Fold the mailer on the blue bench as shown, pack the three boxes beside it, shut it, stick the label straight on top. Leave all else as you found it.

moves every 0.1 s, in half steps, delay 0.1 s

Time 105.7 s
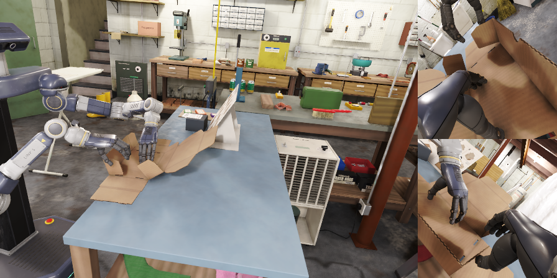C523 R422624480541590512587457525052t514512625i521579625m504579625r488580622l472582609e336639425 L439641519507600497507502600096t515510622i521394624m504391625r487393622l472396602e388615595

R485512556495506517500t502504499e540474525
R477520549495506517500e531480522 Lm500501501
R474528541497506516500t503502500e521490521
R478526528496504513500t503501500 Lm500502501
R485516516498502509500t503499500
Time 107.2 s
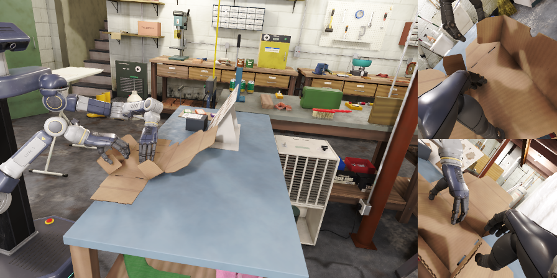C523 R420623478542590512586456525050t516514625i521579625m504579625r488580622l472582609e335640424 L439641519507600497507502600096t515511622i521394624m504392625r487393622l472396602e388615595

hold
hold
hold
Lm501507501
hold
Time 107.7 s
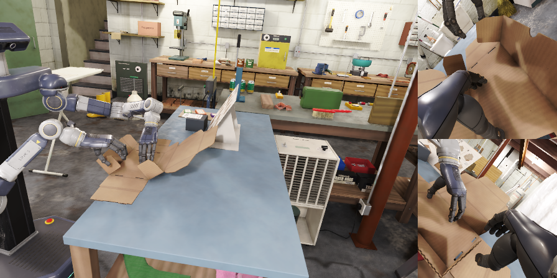C523 R420623476544589513586455525050t515514624i521579625m504579625r488580622l472582609e333641423 L439641519507600497507503600096t515511622i521394624m504392625r487393622l472396602e387615595

hold
Lm501507502
Rt500498500i500502500m500502500r500501500l500502500
R486490504500498500500t500490500i500510500m500510500r500510500l500509499 Lm501508502
R464478508499498501500t500488500i500512500m500512500r500512500l500510498e499488486
R448476526499494504500
R442484550499490504500l500503499
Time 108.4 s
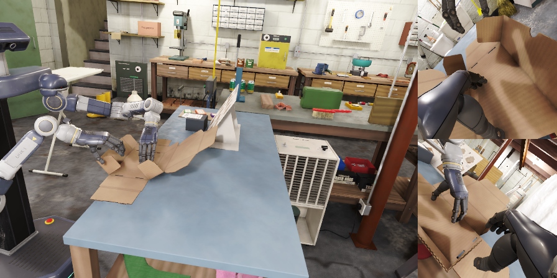C523 R414620477543589513586455526070t515505625i521589625m504589625r488590622l472591608e333640422 L439641518507600497507503600096t515512622i521394624m504393625r487393622l472396602e387615595

R447500571499488504500
R458520583497490506500l500501500 Lm501509502
R478542582499492504500
R500558572500496503500l500501500e505524531
R520556550499504504500l501500500
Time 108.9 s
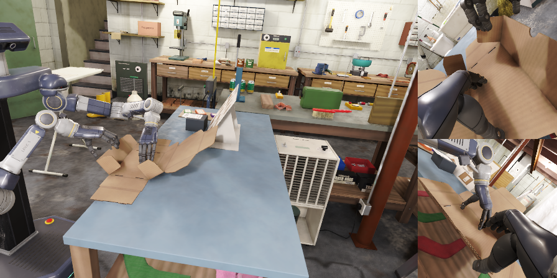C523 R404625497538591516584459534075t515502624i521591625m504591625r488592622l472593608e337641427 L439641518507600497507503600096t515512622i521394624m504393625r487393622l472396602e388615595

R533542526498512509500l501500500
R535524509498520514500l501500500
R534510498495526517500l499500500 Lm501510502
R531502495494528519500
R531502495495530520500
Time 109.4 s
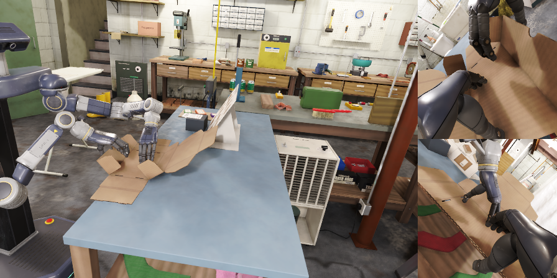C523 R412633502528596507593471520075t515502624i521591625m504591625r488592622l473593608e344639435 L439641518507600497507503600096t515512622i521394624m504393625r487393622l472396602e388615595

R528508498497530521500
R524514503497526521500
R522520506498524523500
R519526506500522524500 Lm501511502
R513528506500516518500t500501500
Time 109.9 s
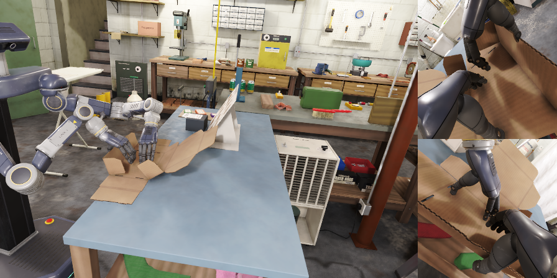C523 R418637502508600500600492495076t514501624i521591625m504591625r488592622l472593608e354631444 L439641518507600497507503600096t515512622i521394624m504393625r487393622l472396602e388615595

R509532505501508511500
R504528501500504506500 L499512504
R500524500t501502500 L500498503
R500524500e495506493 L500482500500500500500
L500470500t499501501m501506501
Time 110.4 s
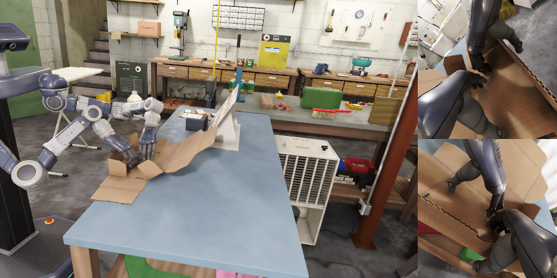C523 R419641502501600501599499489074t515502624i521591625m504590624r488592622l472593608e356630448 L439640519506600497507503600096t518509622i521394624m505401627r487393622l472396602e388615594

Rm500502501 L499474499t497503501m500494499
Rm500503501 L500488500m499491498
hold
Lm499496499
Lt499500500m500498500
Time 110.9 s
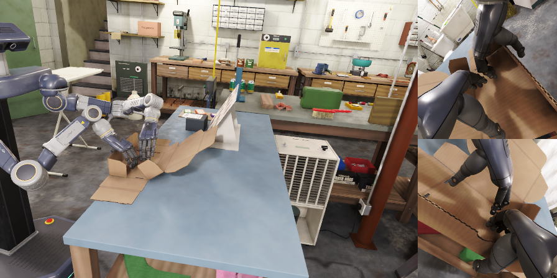C523 R419641502501600501599499489074t515502624i521591625m504590624r488592622l472593608e356630448 L439636519507600497507503600096t516512623i521394624m504395625r487393622l472396602e388612594

Rt500500501m500504502
hold
L503502497
R499522499m500505501
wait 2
L493486520499500499500t500495501i500510501m500506500r500506500l500504502
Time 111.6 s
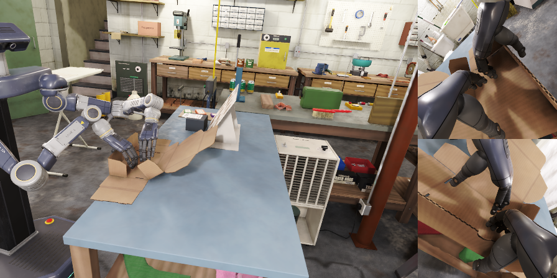C523 R419641502502600501599498489074t515502625i521591625m504590625r488592622l472593608e356630447 L439636518507600497507503600096t515512623i521394624m504393625r487393622l472396602e389612594

Rm499506501 L485470543496500502500t500489501i500516501m500512500r500512500l500508504e485492538
Rt501500499 L475458564493500502500t500489501i500514501m500512500r500511500
Rm499507501 L465452576493500502500t500487500i500512500m500512500r500511500
L456454579492500503500t500488500i500505500m500512500r500511500l500507503
L448460577490500505500t500489500i500504500m500512500r500511500l500512503
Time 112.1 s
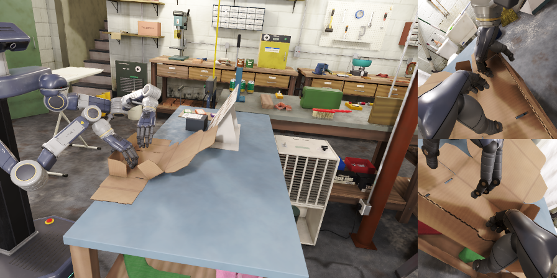C523 R419641503502600501599498489074t515502624i521591625m504590625r488592622l472593608e356630447 L433626534506599491507508599071t515497624i521413626m504408625r487408622l472404606e383612605

Rm500507501 L436470572490500505500t500495500i500504500m500505500r500504500e451518558
Rm500508501 L427482566490502505500t500499500i500501500m499500500r500504500e444524557
L421496561490502505500t500492500i500505500m500501500e435538552
L420510557490500505500t500498500i500502500m500502500e430548542
Rm500508501 L425528557488500505500t500493500i500504500m500503500e424560531
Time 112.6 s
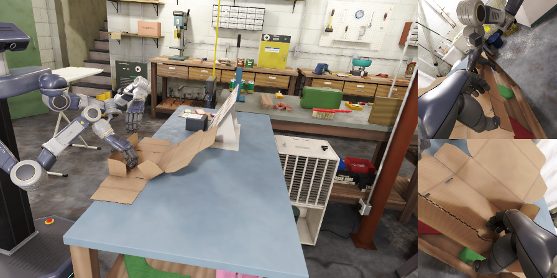C523 R419641503502600501599498489074t515502624i521591625m504591625r488592622l472593608e356630447 L413621552503598482507518598055t515487624i521418626m504416625r487417622l472415609e369619620

L441544557485502505500t500502500i500499500m500501500e422568519
Rt500500501m500509501 L479558551482502508500i500499500e442562502
L521560540482502508500
L557542527488500505500
L579518511
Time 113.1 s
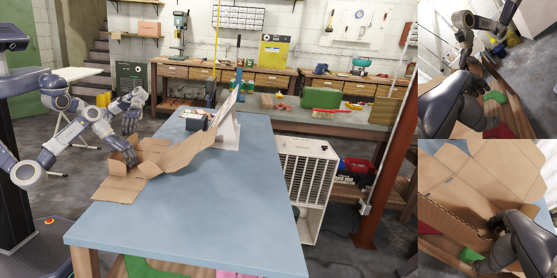C523 R419641503502600500599498489075t515501625i521591625m504591625r488592622l472593608e356630447 L407633566498594467507533594054t515488624i521418626m504418625r487417622l472415609e352635624

Rt500501500 L580506488
Rt500499500m500503502 L569500465e554470479
Rt500504500i500497500m500497501 L545498449e541478481
Rt500509501i500494501m500494501 L527498443l499500500e529490480
Rt500515500i500491501m500492501 L517500442500500500500e524496479
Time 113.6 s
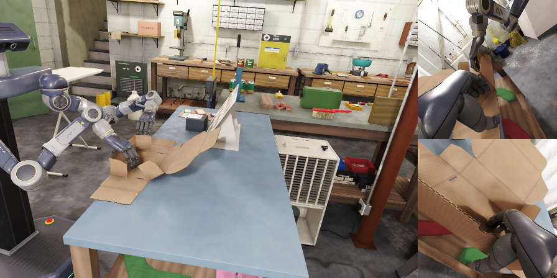C523 R420641503503600500599497489076t515503625i521591625m504596624r488592622l472593608e356630447 L425634559498594466506534594054t515488624i521418626m504418625r488418622l473415609e365629619

Rt500497499i500501500m500496501 L512500444
Rm500496501 L507500442
Rt500488499 L498500439
Rt500493499i501502500m501495501 L483500447
Rt500496499m501494501 L472500459i500497500
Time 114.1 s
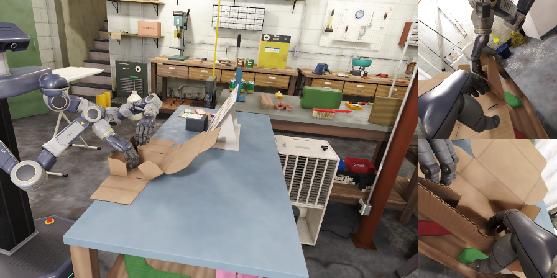C523 R420641503504600500599496489077t515501624i521591625m504595624r488592622l472593608e356630447 L427635543497594466506534594053t515488624i521420626m504418625r487418622l472416609e371629613

Rt500498500i500502500m500493501 L476498476i500497500
Ri500502500 L484498488e495502506
Rt499501501i500502500m500492502 L490500494
Rm501491502 L494500497i502496500
Rt500504501m501491502 L499500501i502495500
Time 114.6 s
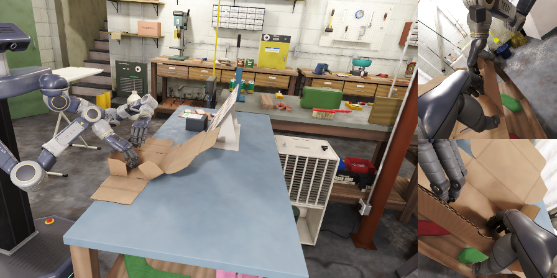C523 R419641502504600500599496489081t514497624i521593625m504595625r488592622l472593608e356630447 L423635539498594466506534594053t515488624i520420625m504418625r487418622l472416609e369631613

Ri500499500m501491502 L505500510
Rt501504500m500491501 L517500529i502496500
Rt501504500m500491501 L525498547
Rm500491501 L516498560
Rm500491501 L498500565i500501500
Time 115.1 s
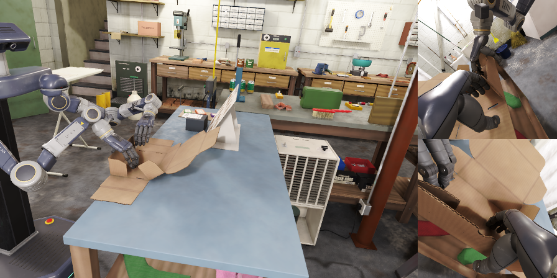C523 R420641502504600500599496489076t515502624i521592625m504593625r488592622l472593608e356630447 L427635547497594466506534594056t515488624i522415625m504418625r487418622l472416609e370629613

L488500562i500502500e477496525
Rm500491501 L487498550i499503500
L492498527
Rm500490502 L496500507
hold
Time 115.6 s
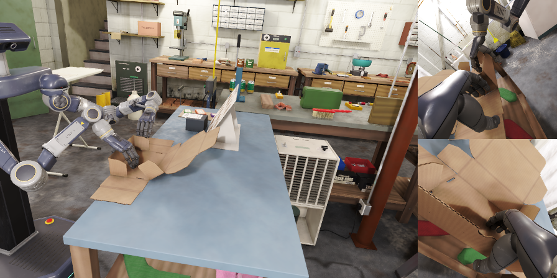C523 R420641502504600500599496489075t515503624i521592625m504593625r488592622l472593608e356630447 L425634559498594466506534594055t515488624i521418625m504418625r487418622l472416609e365629618

Rt501500501
hold
L501498499500498500500t500498500i500503500m500503500r500503500l500503500
L510494501501492501500t500494500m500502500
L520490505506484503500t500498500m500502500r500502500l500502500
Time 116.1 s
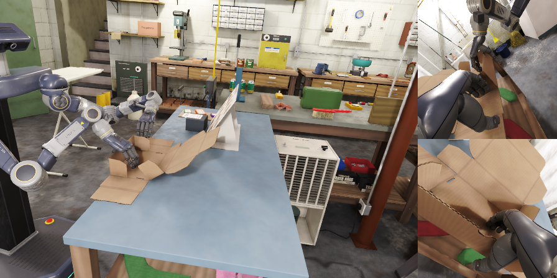C523 R420641502504600500599496489075t515502625i521592625m504592626r488592622l472593608e356630447 L425634560498594466505534594052t515487624i521419625m504419625r487419622l472417609e365629618

Rm500490501 L532488507507474504500t500493499i500504499m500502499
Rt500500499 L540486506509468505500t500501500i500501500m500501500
L547488504509466505500t500502500i500499500
L550490501509466505500e511474502
L550490501507466507500i500499500e514470502
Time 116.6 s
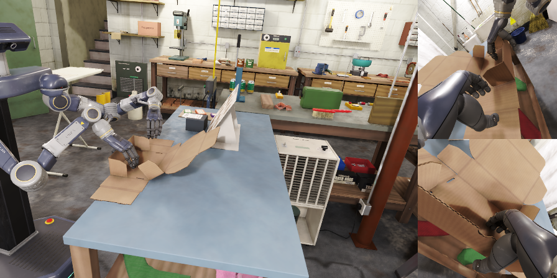C523 R420641502504600500599496489075t515502624i521592625m504592625r488592622l472593608e356630447 L436631562501596473478527594048t515485624i521421625m504421625r487420622l472418609e367625619

L551492503509466505500
Rm500490500 L554494503510466506500
L555494501510466506500
L558496501509466505500
Rm500491501 L557496502509466505500
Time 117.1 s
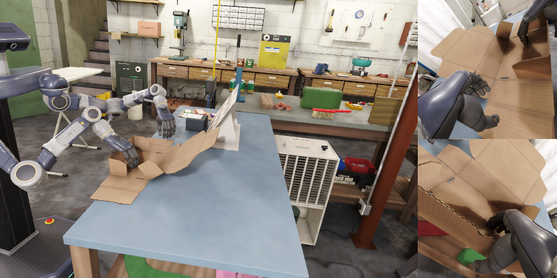C523 R420641502504600500599496489075t515502624i521592625m504592625r488592622l472593608e356630447 L451630563502598482447516583049t515486624i521421625m504421625r487420622l472418609e372617618

L557496502509466505500
L557498502509466505500e530462478
Rt500500501 L557500500510468506500
L552500498510468504500
L546502493510466504500
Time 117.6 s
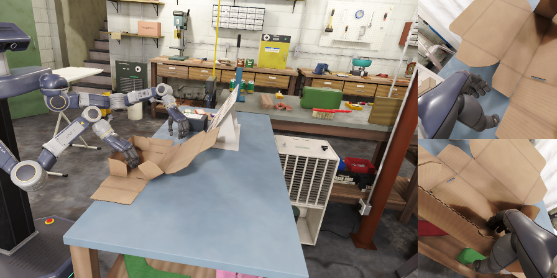C523 R420641502504600500599496489076t515501624i521592625m504592625r488592622l472593608e356630447 L468629564500600491423506563049t515486624i521421625m504421625r487420622l472418609e380607612

L538506488509466505500
L521512476509466505500
L505516464510466506500
L482520451509468505500e509492487
Rt500500499 L461518444507472504500e501492499
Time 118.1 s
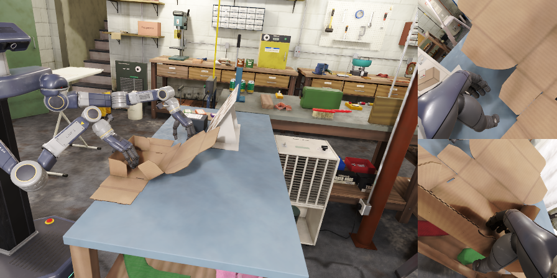C523 R420641502504600500599496489076t515501625i521592625m504592625r488592622l472593608e356630447 L474633558496600499406496535049t515486624i521421625m504421625r487420622l472418609e386602604

L445496462504484498500
L437474481501496496500
Rt500501500 L436468491498504493500
L438472488498508493500
L446480476497510495500
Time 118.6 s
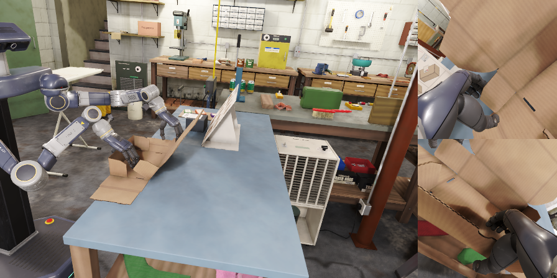C523 R420641502504600500599496489075t515502624i521592625m504592625r488592622l472593608e356630447 L459629551500600500404500527050t515486624i521419625m504421625r487420622l472418609e382601610

Rm501492502 L457488464497512495500i501502500e490500515
L468494452497510495500i501503500e501500499
L478498443498510496500m500499500e512502484
L492508437500508500500
L503516436500506503500
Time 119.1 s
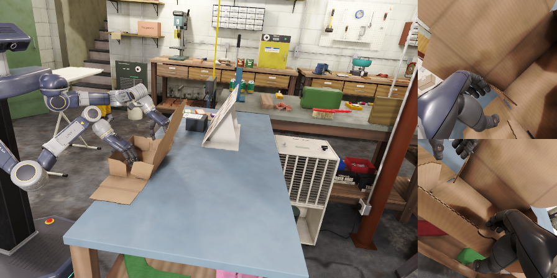C523 R420641502504600500599496489075t515502624i521592625m504591626r488592622l472593608e356630447 L450627540505600498406505535049t515486624i521422625m504421625r487420622l472418609e380602613

L514524443502504504500i501499500
Rm501493501 L520530451503502505500
Rt499500500 L518526465503500505500
L512518481i500498501
Rm500494501 L503506497
